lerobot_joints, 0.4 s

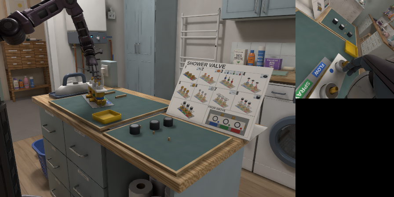R joints -30 134 -40 103 -52 57 -23, 199 -521 157, 1 0 -100, -99 -14 -1, 69, tips 12 -1 105, 20 80 105, 5 80 105, -8 33 55, -18 33 50. Torso joints 713. Base. Camera -1095 -466 372, 93 -26 -27, -27 -96 0
{"j1.pos": -30.4, "j2.pos": 134.2, "j3.pos": -40.1, "j4.pos": 102.7, "j5.pos": -51.6, "j6.pos": 56.9, "j7.pos": -22.8, "grip.pos": 85, "thumb_x.pos": 12.3, "thumb_y.pos": -1.1, "thumb_z.pos": 104.7, "index_x.pos": 20.3, "index_y.pos": 80.2, "index_z.pos": 105.4, "middle_x.pos": 5.3, "middle_y.pos": 80.3, "middle_z.pos": 105.3, "ring_x.pos": -8.4, "ring_y.pos": 33.3, "ring_z.pos": 55.0, "little_x.pos": -18.2, "little_y.pos": 32.7, "little_z.pos": 50.3, "t1.pos": 713.2, "forward.pos": 0.0, "left.pos": 0.0, "turn_left.pos": 0.0}

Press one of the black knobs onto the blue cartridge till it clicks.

{"j1.pos": -21.5, "j2.pos": 135.1, "j3.pos": -42.0, "j4.pos": 112.8, "j5.pos": -72.3, "j6.pos": 54.3, "j7.pos": -23.7, "grip.pos": 86, "thumb_x.pos": 12.2, "thumb_y.pos": -1.1, "thumb_z.pos": 104.7, "index_x.pos": 20.3, "index_y.pos": 80.2, "index_z.pos": 105.4, "middle_x.pos": 5.3, "middle_y.pos": 81.1, "middle_z.pos": 105.2, "ring_x.pos": -8.5, "ring_y.pos": 33.3, "ring_z.pos": 55.0, "little_x.pos": -18.0, "little_y.pos": 32.4, "little_z.pos": 50.5, "t1.pos": 713.2, "forward.pos": -0.1, "left.pos": 0.1, "turn_left.pos": 0.0}
